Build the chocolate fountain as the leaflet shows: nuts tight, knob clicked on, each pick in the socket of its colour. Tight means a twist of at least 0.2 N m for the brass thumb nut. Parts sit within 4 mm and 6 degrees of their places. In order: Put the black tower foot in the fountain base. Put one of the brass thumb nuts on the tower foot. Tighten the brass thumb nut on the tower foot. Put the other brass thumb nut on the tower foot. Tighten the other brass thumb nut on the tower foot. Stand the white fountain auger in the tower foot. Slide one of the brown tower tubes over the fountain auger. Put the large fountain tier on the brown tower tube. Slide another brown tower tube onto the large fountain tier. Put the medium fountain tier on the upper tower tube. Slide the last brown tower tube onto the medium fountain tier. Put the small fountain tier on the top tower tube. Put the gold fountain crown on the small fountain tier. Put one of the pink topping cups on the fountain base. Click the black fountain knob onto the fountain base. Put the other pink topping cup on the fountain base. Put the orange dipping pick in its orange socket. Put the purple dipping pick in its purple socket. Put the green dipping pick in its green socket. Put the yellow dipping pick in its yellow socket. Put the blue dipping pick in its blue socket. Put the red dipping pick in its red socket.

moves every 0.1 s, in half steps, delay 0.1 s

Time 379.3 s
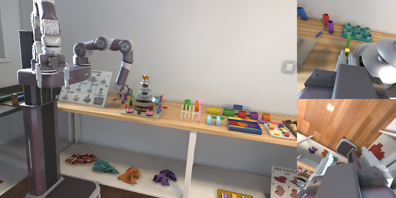C515 R402554483500600500412500452094e375456532 L469606676524543587596500473011e466513623

L498500501
hold
hold
hold
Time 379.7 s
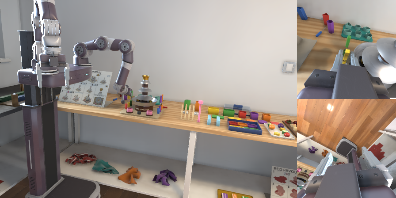C515 R402553483500600500412500452094e375456532 L469606676524544587596500473024e466513623

L498498501
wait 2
L498488501
L498472501
L497448503
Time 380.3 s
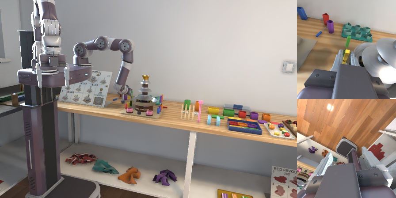C515 R402553483500600500412500452094e375456532 L469605676524544587596500473024e466512623

L497432503
L498450501
L498480501
L500494503500498500506
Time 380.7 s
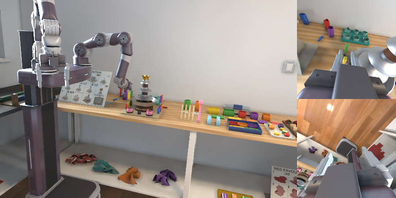C515 R402553483500600500412500452094e375456532 L469595676524544586596500473024e464501624

L501466507494498499500
L498430514490500500500
L500428523483502501500
L506454533476502502500
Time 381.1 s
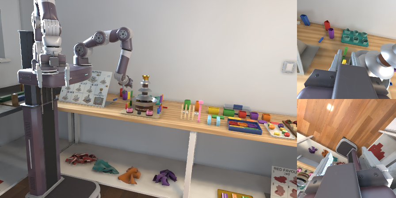C515 R402554483500600500412500452094e375456532 L469589677523547585597500474030e461491627

L520488543470502501500
L534514552464502500500
L542536559462504500500
L544550564462506500500
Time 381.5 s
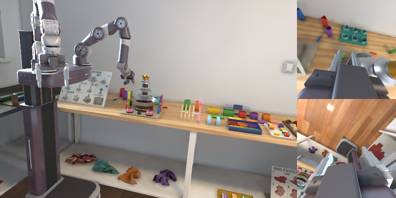C515 R402553483500600500412500452094e375456532 L473583686524565572596495473030e455477644

L538562569462506500500
L529568574459506500500
L510574576460504501500
L492576576463504505500
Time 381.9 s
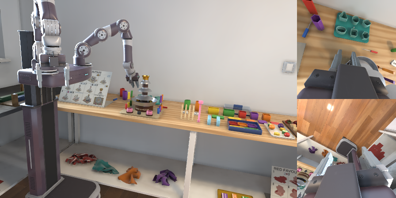C515 R402553483500600500412500452094e375456532 L481594698526580554595488472030e453481666

L471572575465506508500
L453568572468506511500
L437558561472506513500
L429546552477506513500
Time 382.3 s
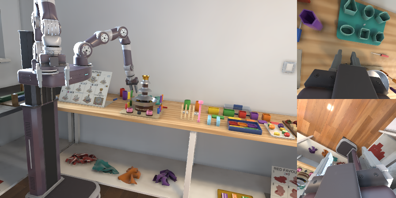C515 R402553483500600500412500452094e375456532 L477611716522594527595486472030e447492688

L418538548481508515500
L408534546483510514500
L397528542483512514500
L392522538484512515500
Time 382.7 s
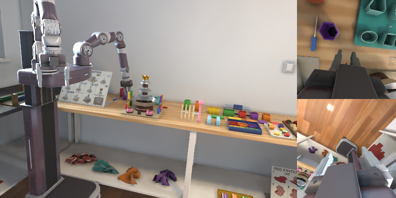C515 R402553483500600500412500452094e375456532 L461620727513598512594491468030e436500701

L400516532489512514500
L415510522493512513500
L434504514496510511500
L452504511496508508500
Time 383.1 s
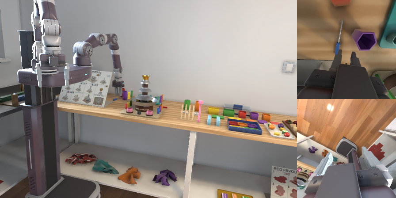C515 R402553483500600500412500452094e375456532 L441624734504600501592497460030e425503710

L473506504
L488510502
L499508498
hold
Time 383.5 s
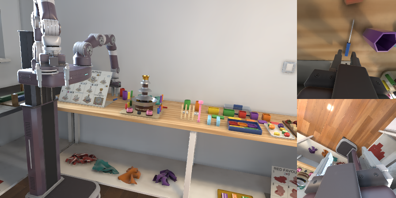C515 R402553483500600500412500452094e375456532 L434626736501600499590499457030e421505712

hold
hold
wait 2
L500496497
hold
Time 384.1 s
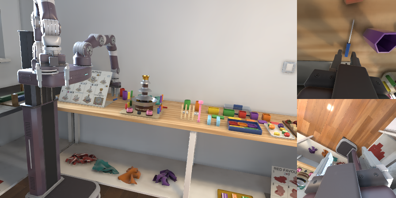C515 R402553483500600500412500452094e375456532 L434627736500600499590499457030e422506712

L500498497
L500498497500502500500
hold
L499498498500500500500
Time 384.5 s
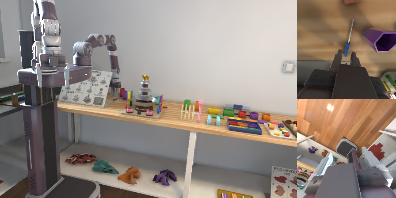C515 R402553483500600500412500452094e375456532 L434626736500600499590499457030e422505712

L499508498
L502518499501498502500
L503524497
L502526499
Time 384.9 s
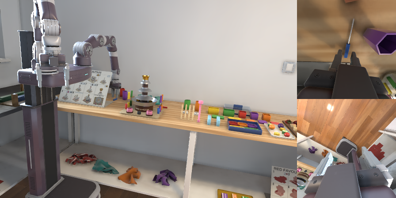C515 R402553483500600500412500452094e375456532 L434628736500600499590500457030e422507712

L499524498500498500500
L499516498
L499508498
hold
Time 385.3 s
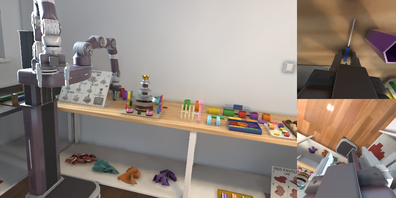C515 R402553483500600500412500452094e375456532 L435634736499600499591500458030e423512713

hold
L499498498502500499479
hold
hold
